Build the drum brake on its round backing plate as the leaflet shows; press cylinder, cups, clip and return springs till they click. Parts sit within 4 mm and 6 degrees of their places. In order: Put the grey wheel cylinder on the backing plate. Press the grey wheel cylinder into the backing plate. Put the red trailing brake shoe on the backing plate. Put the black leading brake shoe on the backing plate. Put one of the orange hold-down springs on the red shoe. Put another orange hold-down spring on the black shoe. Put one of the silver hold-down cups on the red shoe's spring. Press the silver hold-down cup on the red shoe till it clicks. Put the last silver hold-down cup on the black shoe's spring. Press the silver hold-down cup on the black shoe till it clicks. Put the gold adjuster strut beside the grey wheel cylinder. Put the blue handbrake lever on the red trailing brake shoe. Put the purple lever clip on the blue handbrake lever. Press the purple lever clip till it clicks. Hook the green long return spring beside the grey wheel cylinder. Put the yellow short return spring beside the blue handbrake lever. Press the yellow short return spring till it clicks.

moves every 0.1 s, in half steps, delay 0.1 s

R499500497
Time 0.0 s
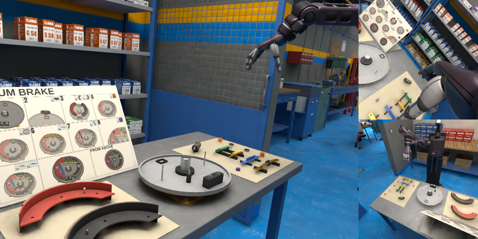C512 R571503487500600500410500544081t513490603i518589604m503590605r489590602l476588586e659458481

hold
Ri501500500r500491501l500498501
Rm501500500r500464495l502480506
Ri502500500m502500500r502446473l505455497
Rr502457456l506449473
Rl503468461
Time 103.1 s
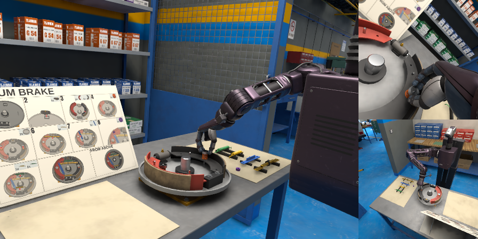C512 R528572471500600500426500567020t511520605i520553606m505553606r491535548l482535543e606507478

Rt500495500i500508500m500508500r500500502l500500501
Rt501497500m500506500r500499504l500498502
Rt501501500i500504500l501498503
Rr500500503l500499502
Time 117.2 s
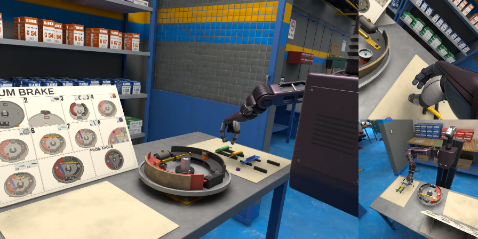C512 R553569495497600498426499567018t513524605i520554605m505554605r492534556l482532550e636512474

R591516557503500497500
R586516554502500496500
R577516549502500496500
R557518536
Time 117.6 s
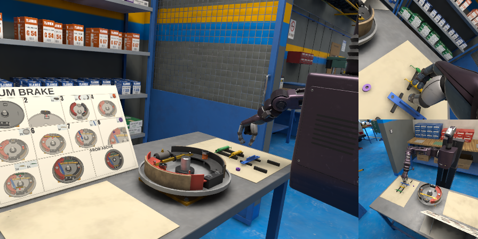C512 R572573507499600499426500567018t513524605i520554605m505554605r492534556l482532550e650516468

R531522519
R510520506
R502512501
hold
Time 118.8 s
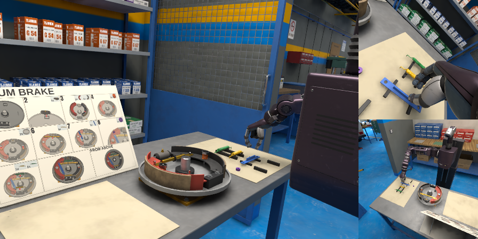C512 R578577511500600500426500567018t513524605i520554605m505554605r492534556l482532550e654518466

hold
R499514497
R499528497
R499540497
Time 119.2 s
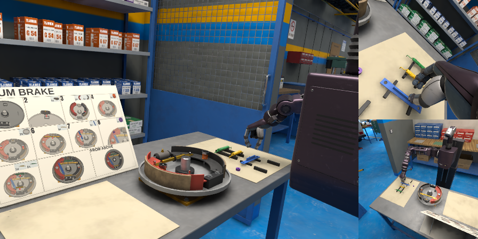C512 R578578511500600500426500567018t513524605i520554605m505554605r492534556l482532550e653518466

R498544499t500506500i500495500m500496501
R498538499
R499526497t500506500i500494500m500495500e493500506
R499514497t500506500i500494500m500494500e496496505
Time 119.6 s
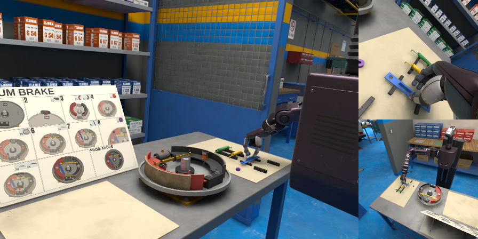C512 R578586511500600500426500567011t513528605i520551606m505552606r492534556l482532550e652520467

Rt500506500i500494500m500494500
Rt500506500i499494500m500494500
Rt500504499i499497499m500498499
R501500498t501510496i498495498m499496497r500500498l500501499
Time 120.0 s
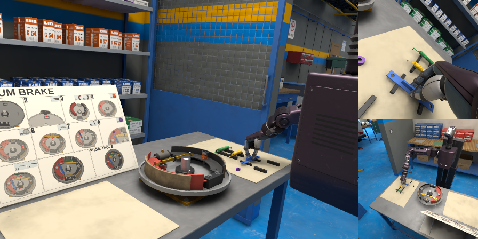C512 R578588511500600500426500567001t513532606i521546606m506546606r492534556l482532550e651519468

Rt502516493i498493497m499494496l500500498
R499500497t502517493i498492497m499493496r500500497
Ri498491496m500492496l501500498
Rr500500498l501501498
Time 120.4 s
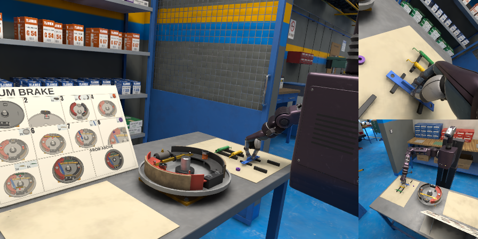C512 R578588511500600500426500567000t513534605i520545606m505546605r492534554l482533548e651519467

R499490497r500500498
R499472497
R489454489500504500500i498492497r500500498l500500498
R470440473501510498500
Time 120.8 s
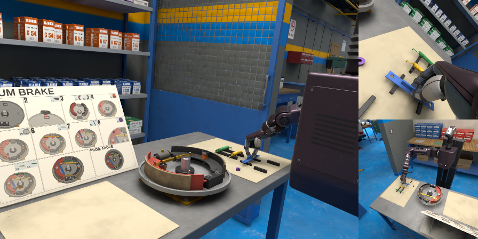C512 R578586511500600500426500567000t513533605i520545605m506546605r492534551l483534546e652519467

R450438454501518498500r500500498l500500498
R432448438502524501500
R425458431502530501500e443478529
R422462427500534500500r499501499l500501499e426472535
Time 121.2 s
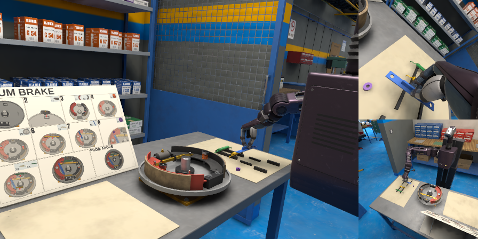C512 R569575503500600500434500575000t513534605i520545606m506546605r492533549l482534544e649516469

R420464426500538500500e408470536
R419470424500542500500e385462533
R419476424500544500500r500501499l500501499e367442524
R416480420500544500500e344418506
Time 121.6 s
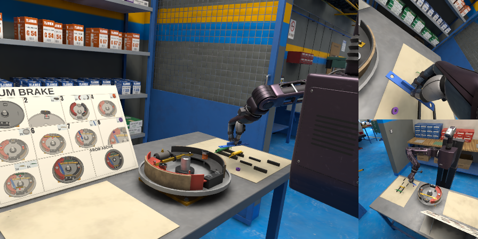C512 R553568488500600501455499589000t513534605i520545606m506546605r491534548l482535543e630510476

R417488423500544500500e331404479
R417492423502546501500e325404453
R419496422502546501500e332424434
R418498421502546501500e345446420
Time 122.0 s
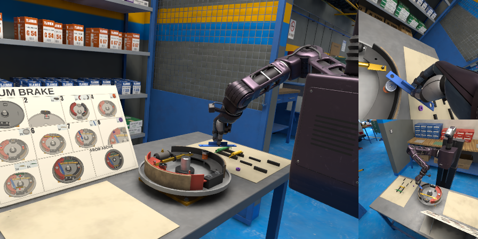C512 R536566473500600501485499599000t513534605i520545606m506546605r492535547l482535543e596492473

R418498421500544500500r500501499e359466411
R416498420500540500500e375480404
R416498419500536500500e389490401
R416500419500532500500e400498395
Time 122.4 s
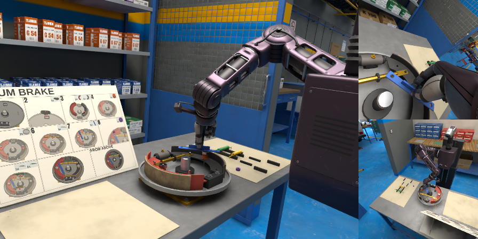C512 R520565458501600502516498599000t513534605i520545606m506546605r492536547l482535542e567484455

R424504426500528500500e416508399
R437512438502522501500e432518412
R455522456501514503500e453524440
R480528481499506502500e475526477
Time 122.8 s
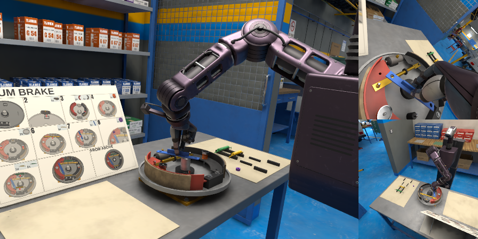C512 R504566443501600503537497593000t513534605i520545606m506546605r492536547l482535542e549486435

R495524496e490520498
R502512501e498508504
hold
hold
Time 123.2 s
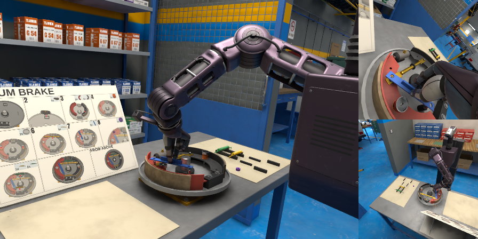C512 R501571441501600502539498592000t513534605i520545606m506546605r492536547l482535542e545490432

hold
hold
hold
R504500500
hold
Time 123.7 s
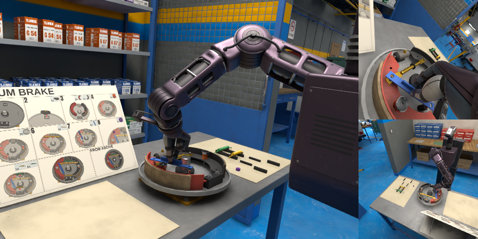C512 R501571441501600502539498592000t513534605i520545606m506546605r492536547l482535542e545490432

hold
hold
R501500498503502499500
R502504496504504500500
R502506496
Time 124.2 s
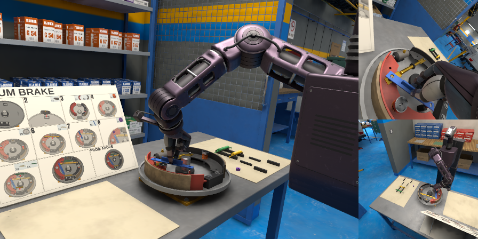C512 R502571441501600503539497592000t513534605i520545606m506546605r492536547l482535542e545490432

R501508498
R502514501
R502518501
R501514498
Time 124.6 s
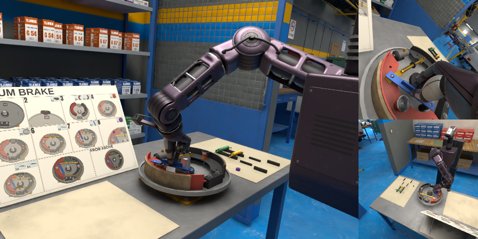C512 R502573441501600504541496591000t513534605i520545606m506546605r492536547l482535542e544491432

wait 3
Rt502508497i499496498m499496498
Rt500501500i500499500m500499500
Rt500498500i500502500m500502500
Rt500496500i500504500m500504500
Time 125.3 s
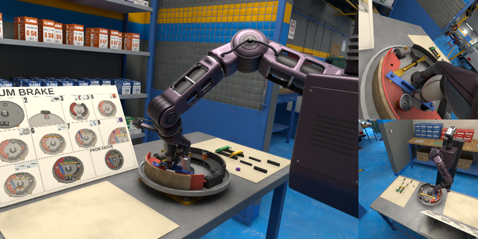C512 R502575441501600504541496591000t513533605i520545606m506546605r492536547l482535542e544492432

Rt500494499i500508499m500507499r500500501l500499501
Ri500506500m500505500r500498505l500498504
Rt500497500m499503500r500499504l500499503
Rm499500500r500498504l501498503
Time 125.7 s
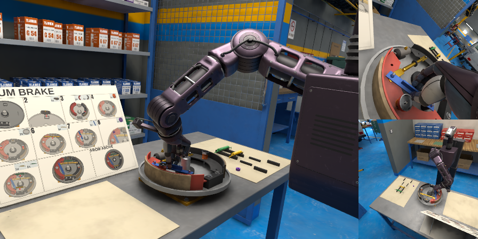C512 R502575441501600504541496591011t513528604i520552605m506552605r492535548l482534544e544492432

R501488498i500499500r500499504l500499504
R501466498t500498500
R519452512500496500500t500492500i500507500m500507500r500501503
R548458535500486500500r500500501l501500501e550454548
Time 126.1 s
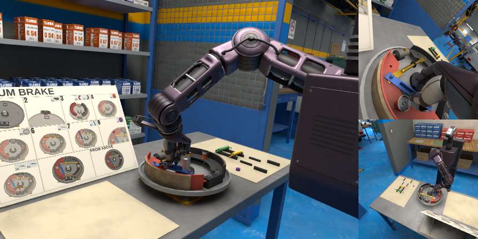C512 R502573441501600504541496591013t513526605i520552606m505552605r492533554l482533549e545490432

R574472556500478500500r500500501e571462581
R585488567500470500500e585474595
R589496568498466499500m500501500e589470579
R590500567498462499500e595466564
